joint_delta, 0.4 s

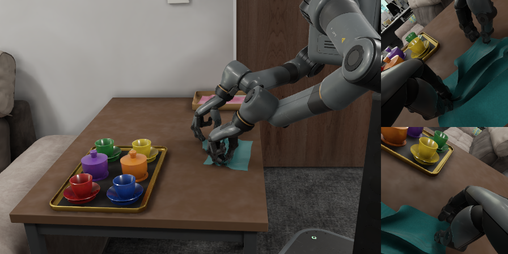R joints 33 -3 -73 84 7 -69 63, 397 250 25, -14 10 -98, 88 46 -8, 24, tips 16 29 124, 25 65 125, 6 75 127, -13 40 66. L joints -59 56 -10 135 -17 -39 78, 275 350 17, 3 -4 -100, -94 -33 -1, 0, tips 16 -36 124, 24 -51 125, 6 -55 123, -14 -43 56. Torso joints 658. Base. Camera -338 1290 584, 57 -73 -38, -80 -60 -4

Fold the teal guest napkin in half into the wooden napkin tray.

R538545452581509462550517t500490500i501510500m500501497r500500499 L502499497495500501500499t503474489i499516493m500507496r500500500 B500500500
